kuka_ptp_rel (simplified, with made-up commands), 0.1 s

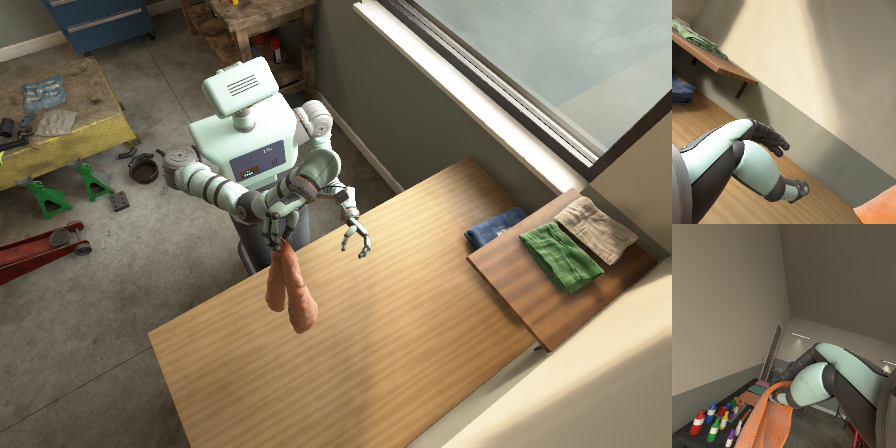R joints 108 -2 -6 55 6 -163 137, 537 -107 667, 57 -52 -64, -5 -80 60, 0, tips 12 30 106, 19 40 105, 4 41 106. L joints 8 4 -7 132 24 -60 100, 487 133 289, 61 -78 -14, -79 -62 0, 45, tips 13 -11 104, 18 -68 105, 3 -68 105. Torso joints 303. Base. Camera 864 -174 1342, -41 26 -88, 49 87 3

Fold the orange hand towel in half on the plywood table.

R: PTP_REL {A1 0.19, A2 0.57, A3 -0.87, A4 0.01, A5 1.42, A6 0.36, A7 -2.92}
R: GRIP(0.1)
L: GRIP(44.3)
